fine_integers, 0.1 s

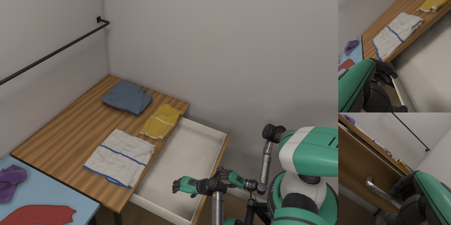R 332 -137 755, 66 -4 -75, 75 0 66, 37, tips 15 21 125, 21 72 125, 4 73 125, -12 73 122, -27 74 110. L 475 116 939, 9 -1 -100, -99 13 -9, 58, tips 15 -10 124, 21 -83 125, 4 -83 125, -12 -84 122, -28 -86 109. Base. Camera 390 708 1952, 25 -70 -67, -91 -41 9
33209,-13666,75500,18046,17804,6327,3670,1464,2073,12482,2067,7213,12546,374,7274,12531,-1249,7309,12150,-2736,7447,10961,47518,11574,93903,-20335,23120,-1083,5811,1503,-1001,12418,2116,-8326,12509,426,-8298,12491,-1240,-8368,12160,-2760,-8630,10882,0,0,0

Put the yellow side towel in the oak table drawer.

33318,-13629,75465,18046,17803,6329,3571,1461,2162,12474,2092,7283,12545,370,7260,12535,-1277,7352,12158,-2745,7463,10961,47528,11571,93914,-20333,23119,-1084,5817,1535,-967,12450,2112,-8331,12506,430,-8292,12443,-1236,-8385,12162,-2751,-8636,10878,-2,-1,-1
